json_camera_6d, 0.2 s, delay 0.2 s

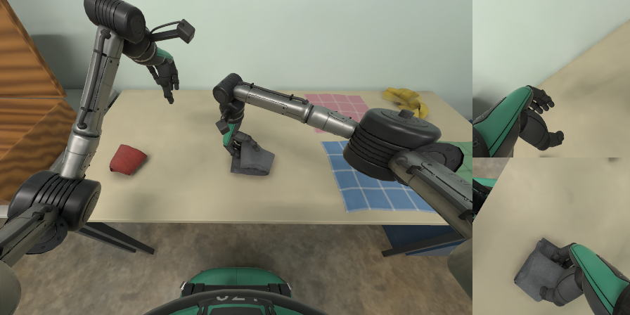R 42 -19 577, 70 52 49, -69 34 63, 43, tips 15 18 125, 21 76 125, 4 76 125, -13 77 122, -28 78 109. L -181 -186 495, 0 61 79, 6 79 -61, 51, tips 15 -14 124, 21 -79 125, 4 -80 125, -12 -80 121, -27 -82 109. Base. Head 0 45. Camera 1284, 0 -61 -79
{"right": {"position": [0.042, -0.019, 0.577], "rotation": [-0.160, 0.784, -0.599, -0.695, 0.341, 0.633], "gripper": 0.043, "thumb": [0.015, 0.018, 0.125], "index": [0.021, 0.076, 0.125], "middle": [0.004, 0.076, 0.125], "ring": [-0.013, 0.077, 0.122], "little": [-0.028, 0.078, 0.109]}, "left": {"position": [-0.181, -0.186, 0.495], "rotation": [0.998, -0.045, 0.041, 0.061, 0.789, -0.611], "gripper": 0.051, "thumb": [0.015, -0.014, 0.124], "index": [0.021, -0.079, 0.125], "middle": [0.004, -0.080, 0.125], "ring": [-0.012, -0.080, 0.121], "little": [-0.027, -0.082, 0.109]}, "base": [0.000, 0.000, 0.000], "head": [0.001, 0.786]}

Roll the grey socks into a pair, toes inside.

{"right": {"position": [0.035, -0.032, 0.561], "rotation": [-0.190, 0.775, -0.603, -0.832, 0.199, 0.518], "gripper": 0.048, "thumb": [0.015, 0.014, 0.125], "index": [0.021, 0.080, 0.125], "middle": [0.004, 0.079, 0.125], "ring": [-0.013, 0.080, 0.122], "little": [-0.028, 0.081, 0.109]}, "left": {"position": [-0.181, -0.186, 0.494], "rotation": [0.998, -0.045, 0.042, 0.061, 0.790, -0.611], "gripper": 0.051, "thumb": [0.015, -0.014, 0.124], "index": [0.021, -0.080, 0.125], "middle": [0.004, -0.081, 0.125], "ring": [-0.013, -0.080, 0.121], "little": [-0.027, -0.082, 0.109]}, "base": [0.000, 0.000, 0.000], "head": [0.002, 0.786]}
